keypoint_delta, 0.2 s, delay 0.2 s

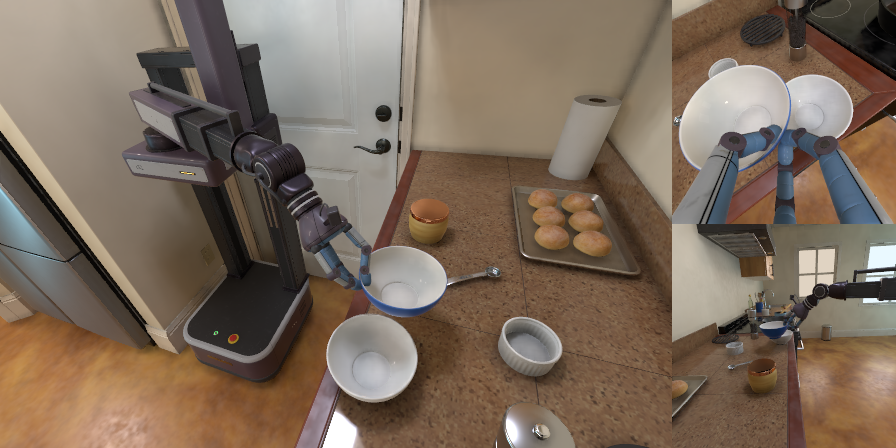R 5 412 366, 51 67 -53, -85 49 -20, 2, tips 0 -11 147, 2 2 144, -10 8 143. Camera 1477, -5 61 79, 100 8 0

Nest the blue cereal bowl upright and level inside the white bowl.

R454500433499491488474505488t500528480i490480486m505481492
